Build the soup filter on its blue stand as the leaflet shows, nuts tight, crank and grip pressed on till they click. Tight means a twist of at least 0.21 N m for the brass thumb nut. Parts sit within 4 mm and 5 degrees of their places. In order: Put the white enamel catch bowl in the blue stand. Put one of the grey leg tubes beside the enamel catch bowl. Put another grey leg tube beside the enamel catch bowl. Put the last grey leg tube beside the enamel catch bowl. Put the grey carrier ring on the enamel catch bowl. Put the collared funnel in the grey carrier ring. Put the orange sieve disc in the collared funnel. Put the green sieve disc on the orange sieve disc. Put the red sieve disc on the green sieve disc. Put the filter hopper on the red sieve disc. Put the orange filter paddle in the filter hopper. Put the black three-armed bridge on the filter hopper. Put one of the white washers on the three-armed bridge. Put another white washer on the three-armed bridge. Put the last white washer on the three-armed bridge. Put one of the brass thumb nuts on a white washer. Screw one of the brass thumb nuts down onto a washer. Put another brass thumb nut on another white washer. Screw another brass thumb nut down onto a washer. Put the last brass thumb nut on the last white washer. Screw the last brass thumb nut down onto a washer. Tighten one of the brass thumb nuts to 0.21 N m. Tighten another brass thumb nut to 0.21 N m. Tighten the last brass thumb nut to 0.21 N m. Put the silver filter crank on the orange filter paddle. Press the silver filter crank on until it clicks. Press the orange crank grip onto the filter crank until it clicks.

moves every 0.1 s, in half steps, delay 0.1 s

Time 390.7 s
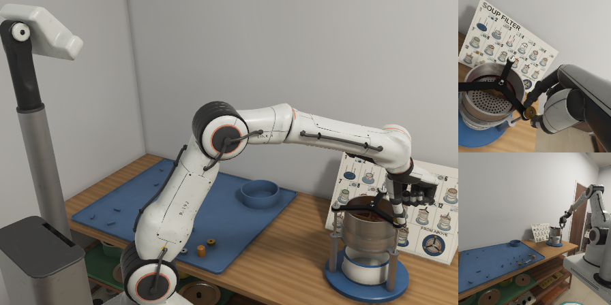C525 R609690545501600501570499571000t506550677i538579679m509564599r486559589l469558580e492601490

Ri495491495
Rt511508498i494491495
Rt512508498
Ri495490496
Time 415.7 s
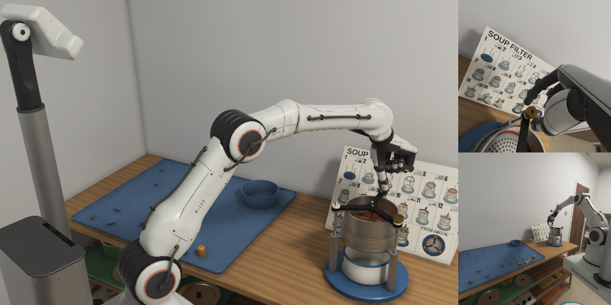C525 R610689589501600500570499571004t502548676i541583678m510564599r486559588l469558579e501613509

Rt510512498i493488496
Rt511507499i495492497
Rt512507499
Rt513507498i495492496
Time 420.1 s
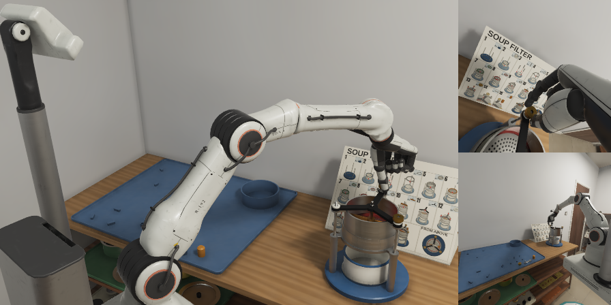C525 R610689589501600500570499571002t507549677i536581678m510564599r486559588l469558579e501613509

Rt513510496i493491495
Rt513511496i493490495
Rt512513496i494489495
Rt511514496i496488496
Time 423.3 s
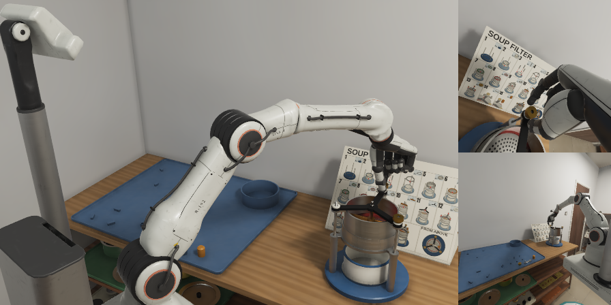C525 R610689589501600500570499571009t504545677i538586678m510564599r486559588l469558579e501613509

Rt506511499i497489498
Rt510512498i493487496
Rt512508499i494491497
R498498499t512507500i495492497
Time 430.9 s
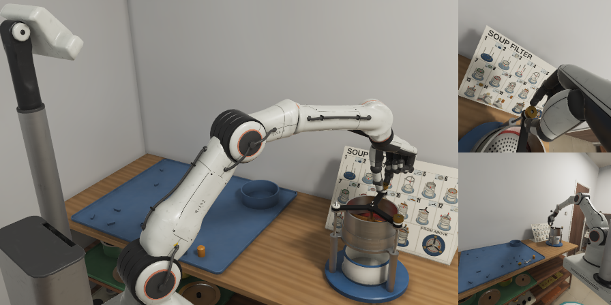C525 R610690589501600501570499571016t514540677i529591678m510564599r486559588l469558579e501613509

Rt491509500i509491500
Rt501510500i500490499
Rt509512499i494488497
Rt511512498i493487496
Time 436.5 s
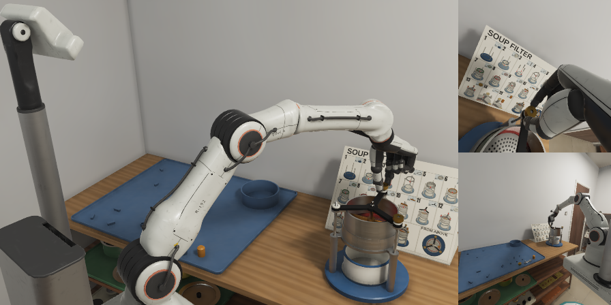C525 R610690589501600501570499571015t521540677i522590678m510564599r486559588l469558579e501613509

Rt485504500i514496500
Rt483509499i515492499
Rt489510499i510491499
Rt499510500i502491499
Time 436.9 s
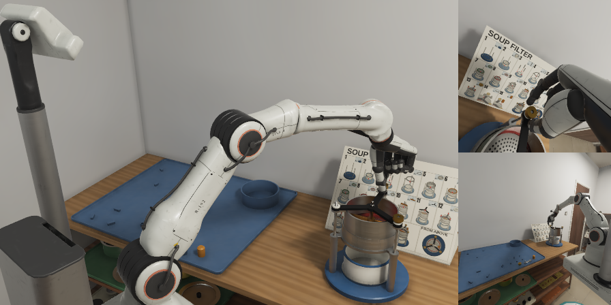C525 R610690589501600500570499571010t506544677i537587678m510564599r486559588l469558579e501613509

Rt507511500i495489498
Rt511512499i493487497
Rt512508499i494491497
Rt512507499i495492497
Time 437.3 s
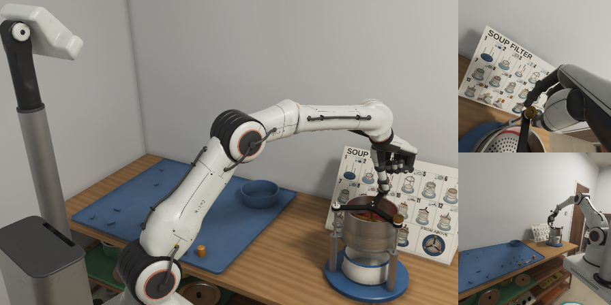C525 R610690589501600501570499571000t504552677i538579678m510564599r486559588l469558579e501613509

Rt513508498i495492496
Rt513509498i494492496
Rt513509497i493491495
Rt513510496i492490495
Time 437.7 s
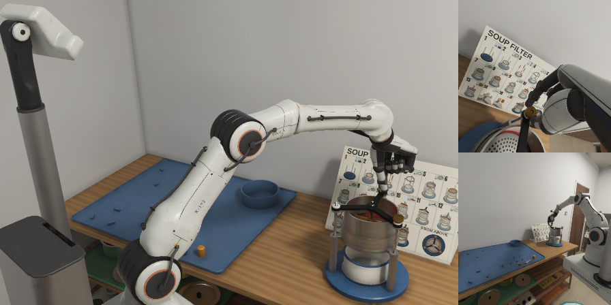C525 R610690589501600501570499571005t510547677i533583678m510564599r486559588l469558579e501613509

Rt513512496i494489496
Rt511513496i495488496
Rt509514496
Rt503499500i497501500
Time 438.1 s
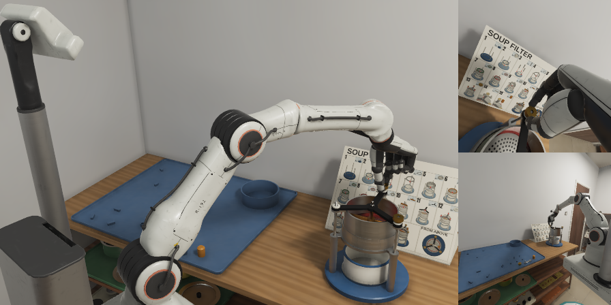C525 R610690589501600501570499571010t519544677i524587678m510564599r486559588l469558579e501613509

Rt501496500i499504500
Rt500496500i500505500
Rt495498499i505502499
Rt488502500i512498500
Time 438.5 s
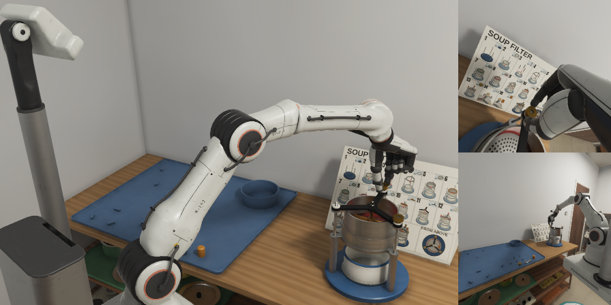C525 R610690589501600501570499571016t520540677i523591678m510564599r486559588l469558579e501613509

Rt484507500i516494500
Rt486509500i513492500
Rt495509499i505491499
Rt504511499i497489498
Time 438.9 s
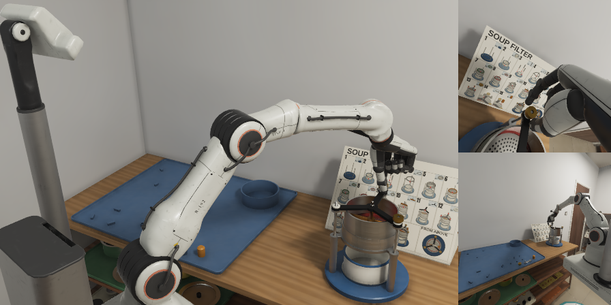C525 R610690589501600500570499571005t502547677i541584678m510564599r486559588l469558579e501613509

Rt510513499i493487497
Rt512508500i494491498
Ri495492497
Rt512508498i495492496
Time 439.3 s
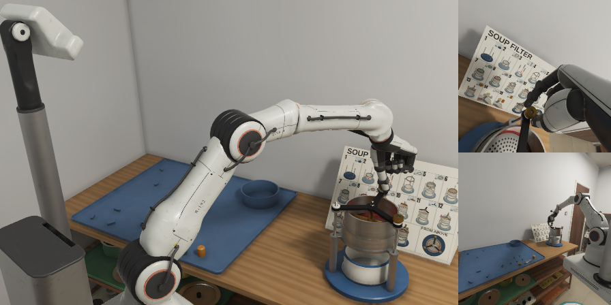C525 R610690589501600501570499571000t505550677i537580678m510564599r486559588l469558579e501613509

Rt512509498i494492496
R498500499t513509497i493491496
Rt513510497i493491496
Rt513511496i493490495
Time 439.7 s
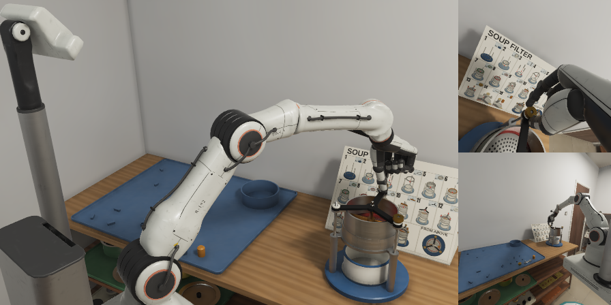C525 R610690589501600501570499571005t510547677i533583678m510564599r486559588l469558579e501613509

Rt512513496i494489495
Rt511514496
Rt504500500i497501500
Rt502497499i499503500
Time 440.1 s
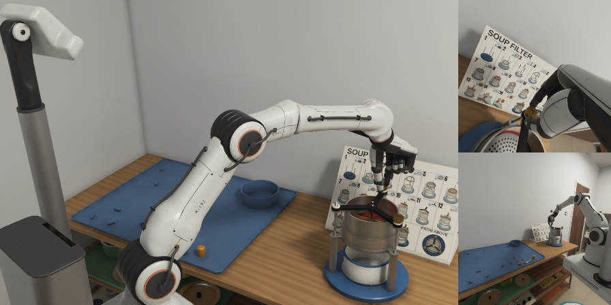C525 R610690589501600500570499571010t520544677i523587678m510564599r486559588l469558579e501613509

Rt501496499i500504500
Rt498497500i503503500
Rt490500500i509500500
Rt484505500i514495500
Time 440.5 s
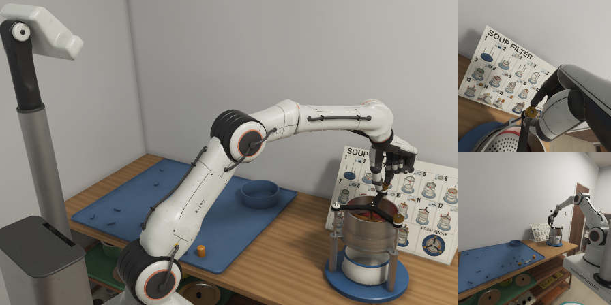C525 R610690589501600500570499571017t519539677i524591678m510564599r486559588l469558579e501613509

Rt484509500i515492500
Rt491509500i508492500
Rt501510500i500491499
Rt508512499i494488497
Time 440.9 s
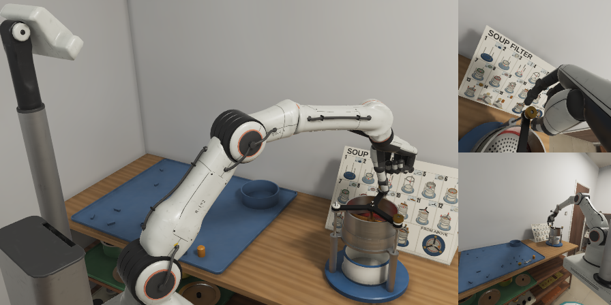C525 R610690589501600500570499571003t502549677i540582678m510564599r486559588l469558579e501613509

Rt511513498i494487496
Rt511508499i495491497
Rt512507499i495492497
Rt513507498i494492496
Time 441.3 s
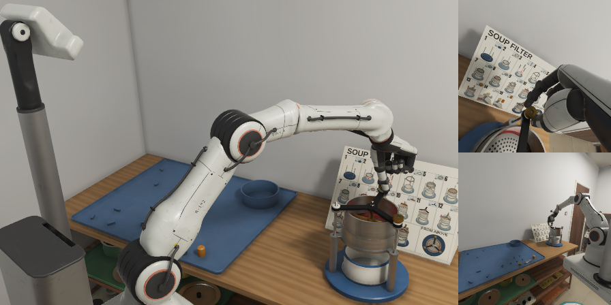C525 R610690589501600501570499571000t505551677i537580678m510564599r486559588l469558579e501613509

Rt513508498i493492496
Rt513509497i493491496
Rt513511497i493490496
Rt513512496i494489495
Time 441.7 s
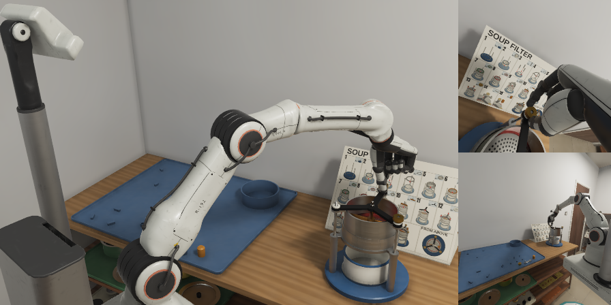C525 R610690589501600501570499571007t512546677i530584678m510564599r486559588l469558579e501613509

Rt512514496i496488496
Ri498488496
Rt503499500i498502500
Rt501496499i499504499
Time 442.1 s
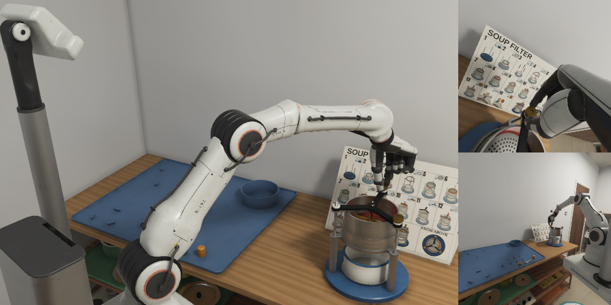C525 R610690589501600501570499571011t520544677i522587678m510564599r486559588l469558579e501613509

Rt500496499i501504499
Rt494498500i507502500
Rt487503500i513498500
Rt483508500i515493500
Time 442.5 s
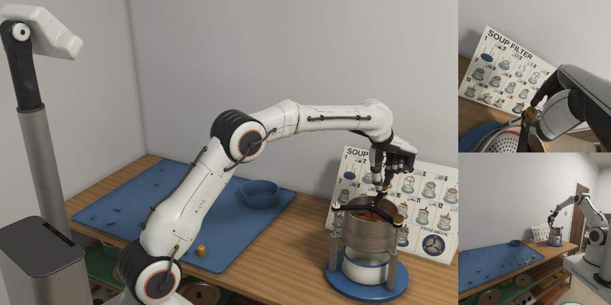C525 R610690589501600501570499571017t517540677i527591678m510564599r486559588l469558579e501613509

Rt487510500i511491500
Rt496510500i503491500
Rt506511499i496489498
Rt511512498i493487496
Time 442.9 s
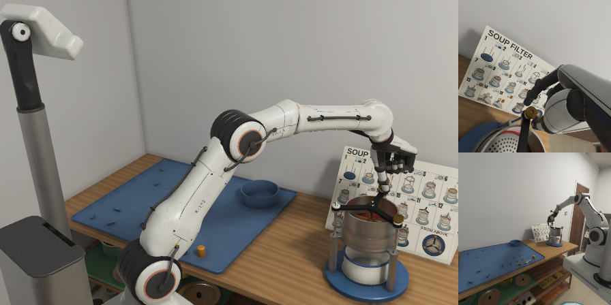C525 R610690589501600500570499571000t502551677i539580678m510564599r486559588l469558579e501613509

Rt512508499i495491497
Ri495492497
Rt512507499i495492497
Rt513508498i494492496
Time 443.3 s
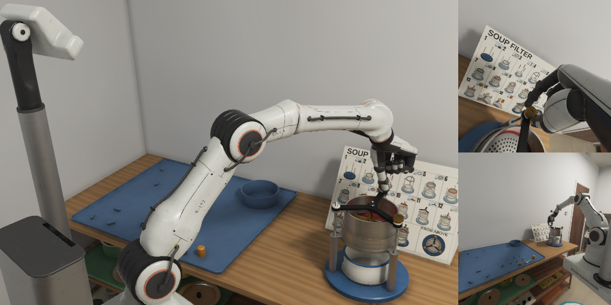C525 R610690589501600501570499571001t506550677i536580678m510564599r486559588l469558579e501613509

Rt513509497i493491495
Rt514510497i493491496
Rt514511497i494490496
Rt513513496i495488496
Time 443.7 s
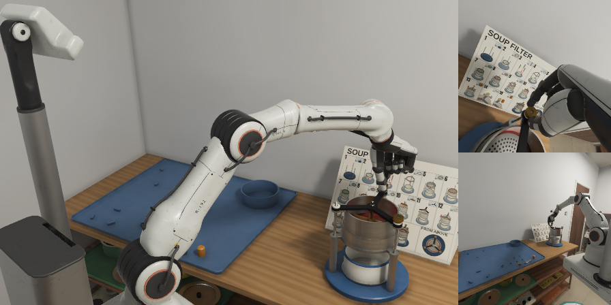C525 R610690589501600501570499571007t512546677i530585678m510564599r486559588l469558579e501613509

R496498498t511514496i496488496
Rt505500499i497501499
Rt502497499i499503499
Rt501496500i500504500
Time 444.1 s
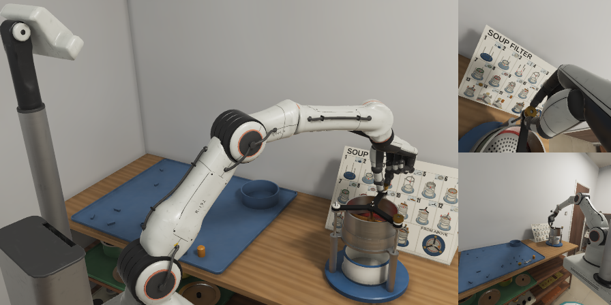C525 R610690589501600501570499571011t520543677i522588678m510564599r486559588l469558579e501613509

Rt497497500i504502500
Rt489501500i510499500
Rt484506500i515495500
Rt485509500i514492500
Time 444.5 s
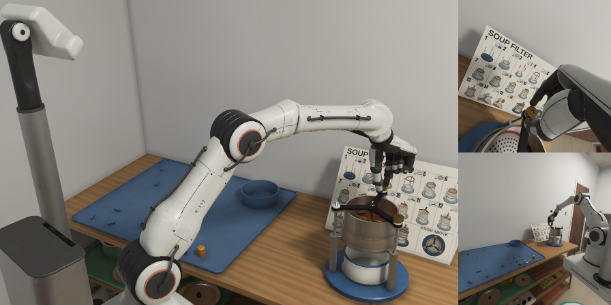C525 R610690589501600501570499571015t513541677i530590678m510564599r486559588l469558579e501613509

Rt493509500i507491500
Rt502511499i499490498
Rt509513499i494487497
Rt510512498i493488496
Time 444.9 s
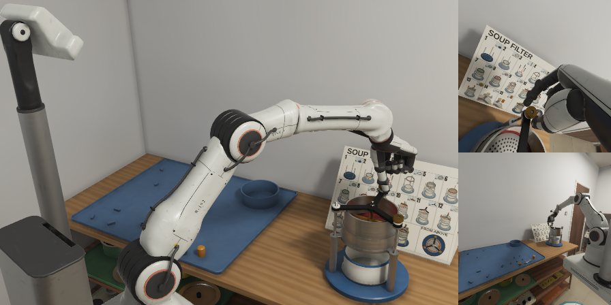C525 R610690589501600500570499571000t503551677i539580677m510564599r486559588l469558579e501613509

Rt512507499i495492497
Ri495492497
Rt513507498i494492496
Rt513508498i493492496
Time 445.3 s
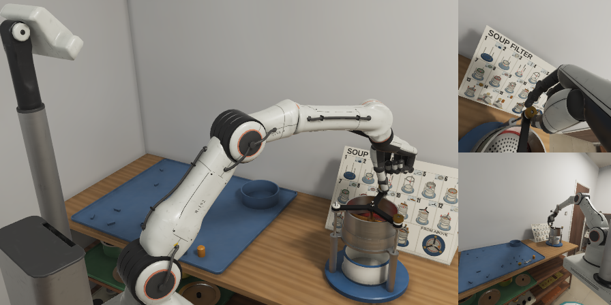C525 R610690589501600501570499571002t507549677i536581678m510564599r486559588l469558579e501613509

Rt514510497i493491495
Rt514511497i494490496
Rt513512496i494489496
Rt512513496
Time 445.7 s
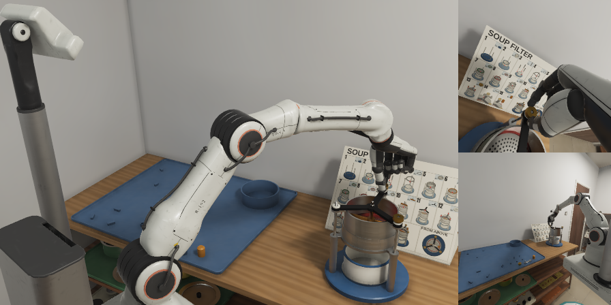C525 R610690589501600501570499571009t515545677i528586678m510564599r486559588l469558579e501613509

Ri498487496
Rt502498499i498502499
Rt499496499i499505499
Rt497496500i502504500
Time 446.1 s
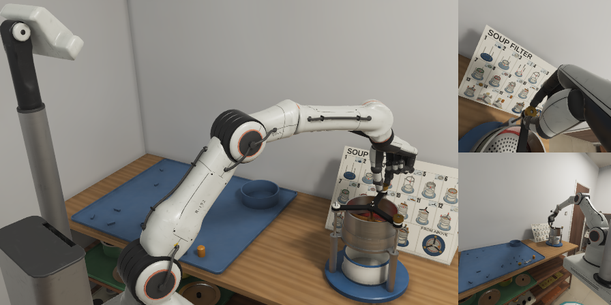C525 R610690589501600501570499571011t522543677i522588678m510564599r486559588l469558579e501613509

R498498499t492499500i508501500
Rt485504500i513496500
Rt483509500i515492500
Rt489509500i510491500
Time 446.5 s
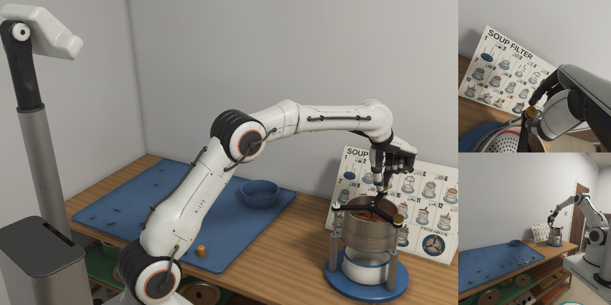C525 R610690589501600500570499571013t509542676i534589678m510564599r486559588l469558579e501613509

Rt499510500i502491499
Rt507512499i495488497
Rt511513498i493487496
Rt512508499i495491497
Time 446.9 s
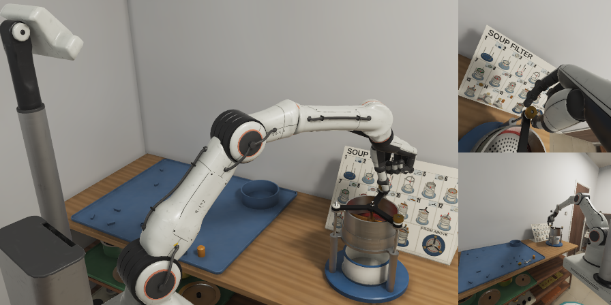C525 R610690589501600500570499571000t504551677i538579677m510564599r486559588l469558579e501613509

Ri495492497
Rt512508499i494492497
Rt513508498i493492496
Rt514509497i493491496
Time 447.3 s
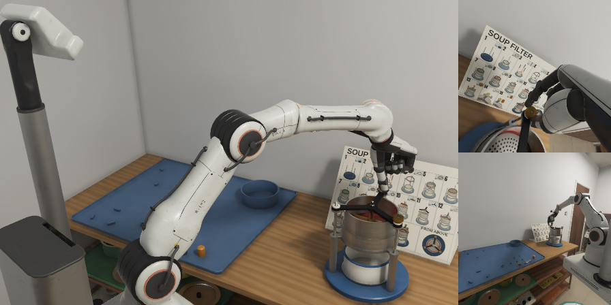C525 R610690589501600501570499571003t506549677i535582678m510564599r486559588l469558579e501613509

Rt515510496i493490495
Rt513512496i494489495
Rt511514496i495488496
Rt509514496
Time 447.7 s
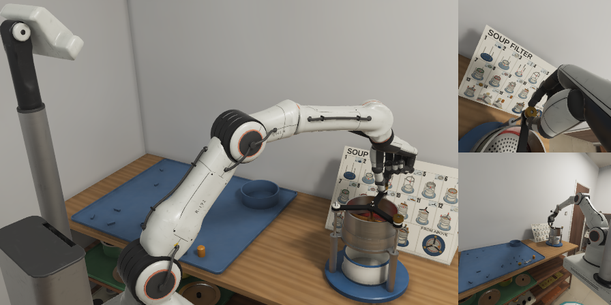C525 R610690589501600501570499571010t517544677i525586678m510564599r486559588l469558579e501613509

Rt503499500i498501500
Rt501496500i500504500
Rt500496500i501504500
Rt495498500i505502500
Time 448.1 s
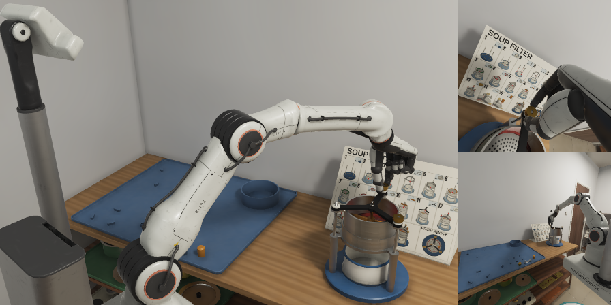C525 R610690589501600501570499571014t521541677i522589678m510564599r486559588l469558579e501613509

Rt488502500i511499500
Rt483507500i515494500
Rt486509499i513492499
Rt494509499i505491499
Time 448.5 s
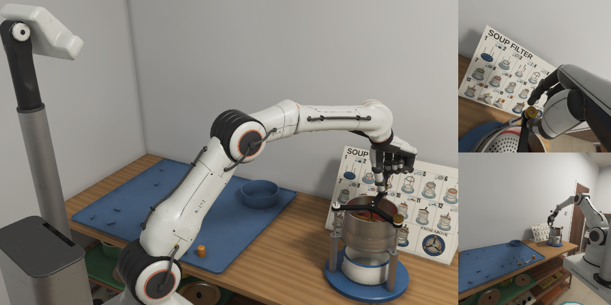C525 R610690589501600500570499571012t508542677i534588678m510564599r486559588l469558579e501613509

Rt504511499i497489498
Rt510513499i493487497
Rt512508500i494491498
Rt512508499i495492497
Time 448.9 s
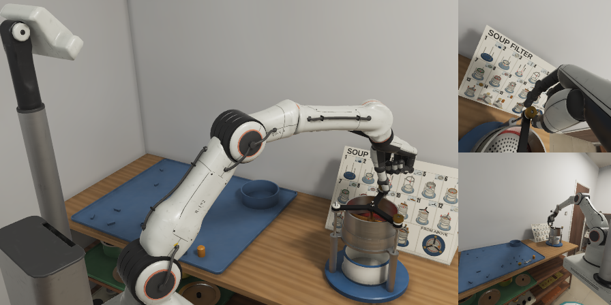C525 R610690589501600501570499571000t504551677i538579678m510564599r486559588l469558579e501613509

Rt512508499
Rt512509498i494492496
Rt513509497i493491495
Rt514510496i493491495
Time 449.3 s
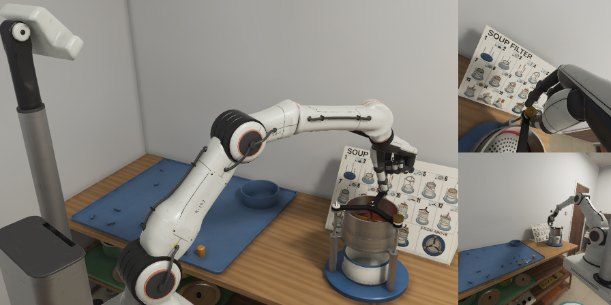C525 R610690589501600501570499571004t509548677i534583678m510564599r486559588l469558579e501613509

Rt514511496i494490495
Rt512513496i494489496
Rt511514496
Rt504500500i497501500
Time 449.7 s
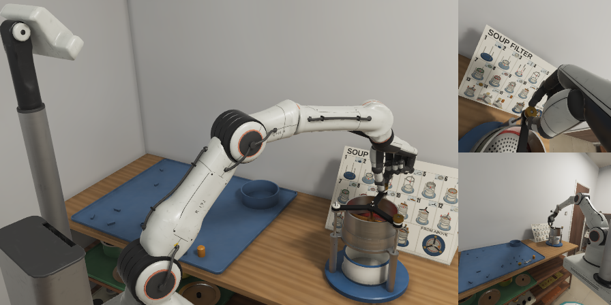C525 R610690589501600500570499571009t517544677i525586678m510564599r486559588l469558579e501613509

Rt502497500i499503500
Rt501496500i499504500
Rt498497500i503503500
Rt491500500i509500500
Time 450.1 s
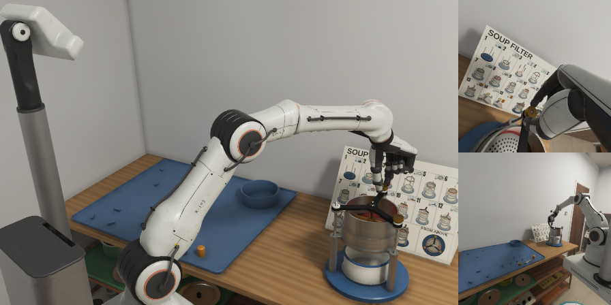C525 R610690589501600501570499571015t521541677i522590678m510564599r486559588l469558579e501613509

Rt484505500i514495500
Rt484509500i515492500
Rt491509499i509492499
Rt501510499i500490498
